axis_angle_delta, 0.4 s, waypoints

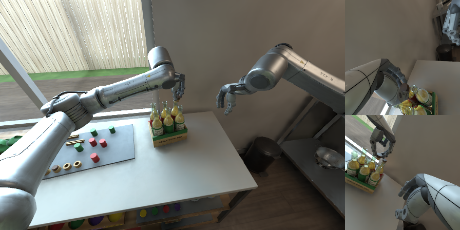R 605 -221 1132, 0 0 -100, 98 18 0, 35, tips 14 25 134, 26 76 136, 7 77 135, -11 44 71. L 712 -20 1126, 2 -1 -100, -88 48 -2, 19, tips 16 -32 134, 25 -68 135, 6 -68 135, -11 -47 60. Base. Camera 142 -1 1487, 76 1 -65, 1 -100 0

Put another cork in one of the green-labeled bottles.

right position: 0.0 0.0 0.0; gripper: 3.5; thumb: 0.0 0.0 0.0; middle: 0.0 0.1 0.0; ring: 0.0 0.0 0.0
left position: 1.7 -1.8 -3.3; rotation: -0.22 -0.31 -0.93 1.9; gripper: 0.5; thumb: -0.2 -2.8 -1.1; index: -0.2 1.4 -0.6; middle: 0.0 1.3 -0.6; ring: 0.0 0.0 0.0
base: 0.0 0.0 0.0
